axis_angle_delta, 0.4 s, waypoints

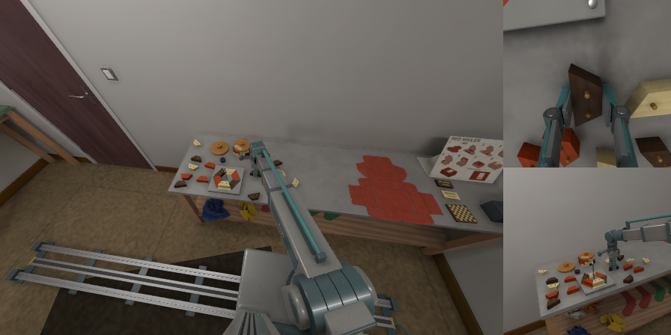R 648 236 18, 0 0 -100, 100 -9 0, 32. Base. Camera 28 180 899, 60 8 -80, 14 -99 0

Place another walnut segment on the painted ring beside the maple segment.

position: -0.1 0.1 0.9; rotation: -0.01 0.01 1.00 0.5; gripper: 0.1
